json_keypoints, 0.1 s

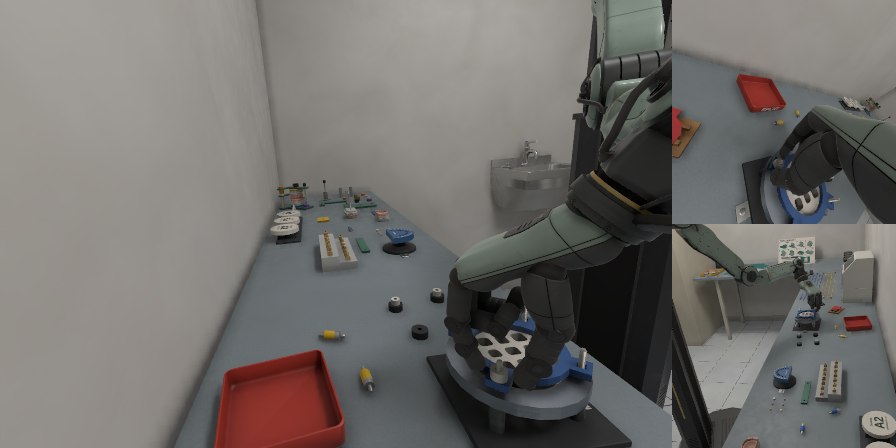R 671 186 89, 0 0 -100, 37 -93 0, 12, tips 20 34 149, 21 78 150, 8 52 90, -13 48 80. Camera 929 355 317, -44 -86 -25, -88 48 -8
{"arm": {"points": [670.8, 185.5, 208.7, 664.8, 200.3, 88.7, 676.5, 170.8, 88.7], "thumb": [19.6, 34.3, 149.1], "index": [20.9, 77.8, 149.7], "middle": [8.2, 52.5, 89.9], "ring": [-13.4, 48.4, 79.7]}}

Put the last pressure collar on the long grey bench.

{"arm": {"points": [670.4, 185.6, 208.5, 664.8, 199.8, 88.5, 676.0, 171.8, 88.5], "thumb": [19.6, 37.3, 149.1], "index": [20.7, 77.4, 149.8], "middle": [7.7, 52.4, 89.7], "ring": [-13.4, 48.7, 80.0]}}
